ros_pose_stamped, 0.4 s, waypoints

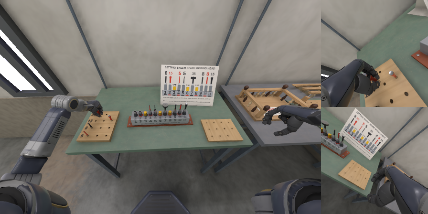R 348 -442 257, 0 1 -100, 100 0 0, 36, tips 15 21 125, 24 72 126, 7 72 125, -10 40 66, -21 40 59. L 553 385 97, 1 0 -100, -100 -4 -1, 1, tips 16 -37 124, 24 -54 125, 6 -53 126, -10 -41 60, -21 -40 54. Base. Head 0 46. Camera 113 -1 615, 70 0 -72, 0 -100 0
right_pose: {position: {x: 0.3483, y: -0.4425, z: 0.2575}, orientation: {x: -0.707, y: -0.707, z: -0.005, w: 0.002}}
right_gripper: {position: 0.0361}
right_thumb: {thumb_x: 0.0150, thumb_y: 0.0209, thumb_z: 0.1246}
right_index: {index_x: 0.0239, index_y: 0.0721, index_z: 0.1257}
right_middle: {middle_x: 0.0066, middle_y: 0.0720, middle_z: 0.1253}
right_ring: {ring_x: -0.0096, ring_y: 0.0399, ring_z: 0.0663}
right_little: {little_x: -0.0209, little_y: 0.0395, little_z: 0.0592}
left_pose: {position: {x: 0.5535, y: 0.3846, z: 0.0968}, orientation: {x: -0.720, y: 0.694, z: -0.002, w: 0.002}}
left_gripper: {position: 0.0014}
left_thumb: {thumb_x: 0.0157, thumb_y: -0.0374, thumb_z: 0.1242}
left_index: {index_x: 0.0236, index_y: -0.0544, index_z: 0.1251}
left_middle: {middle_x: 0.0063, middle_y: -0.0533, middle_z: 0.1255}
left_ring: {ring_x: -0.0102, ring_y: -0.0411, ring_z: 0.0598}
left_little: {little_x: -0.0214, little_y: -0.0405, little_z: 0.0543}
base: {forward: 0.0000, left: 0.0000, turn_left: 0.000}
head: {pan: -0.003, tilt: 0.798}

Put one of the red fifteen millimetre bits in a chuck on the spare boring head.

right_pose: {position: {x: 0.3483, y: -0.4424, z: 0.2577}, orientation: {x: -0.707, y: -0.707, z: -0.005, w: 0.002}}
right_gripper: {position: 0.0358}
right_thumb: {thumb_x: 0.0152, thumb_y: 0.0210, thumb_z: 0.1246}
right_middle: {middle_x: 0.0067, middle_y: 0.0721, middle_z: 0.1254}
right_ring: {ring_x: -0.0097, ring_y: 0.0398, ring_z: 0.0663}
right_little: {little_x: -0.0207, little_y: 0.0396, little_z: 0.0592}
left_pose: {position: {x: 0.5536, y: 0.3436, z: 0.1703}, orientation: {x: -0.720, y: 0.694, z: -0.006, w: 0.007}}
left_gripper: {position: 0.0000}
left_thumb: {thumb_x: 0.0148, thumb_y: -0.0416, thumb_z: 0.1230}
left_index: {index_x: 0.0236, index_y: -0.0524, index_z: 0.1251}
left_middle: {middle_x: 0.0059, middle_y: -0.0503, middle_z: 0.1239}
left_ring: {ring_x: -0.0101, ring_y: -0.0409, ring_z: 0.0602}
left_little: {little_x: -0.0209, little_y: -0.0404, little_z: 0.0540}
